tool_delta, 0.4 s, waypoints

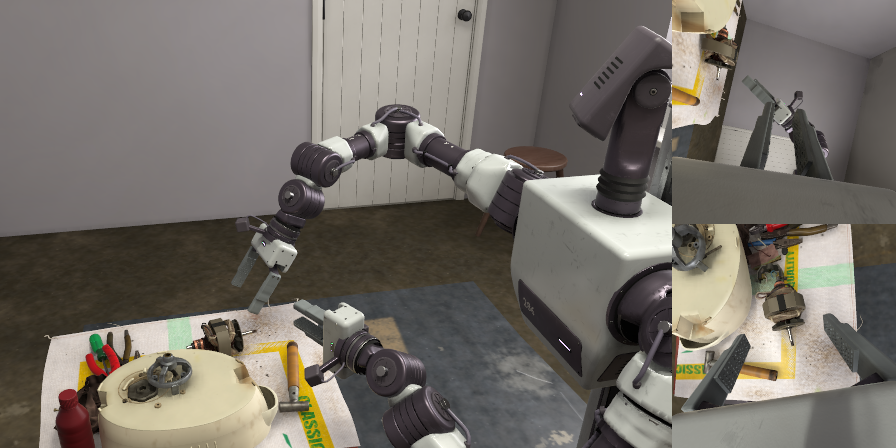R -169 692 1104, -49 84 -22, -43 -1 90, 100. L -54 609 918, -70 -1 72, 0 -100 -1, 24. Camera 828, 1 43 90, 100 -2 0

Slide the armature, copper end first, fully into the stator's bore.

R498500478500499501500 L501500501500500499500
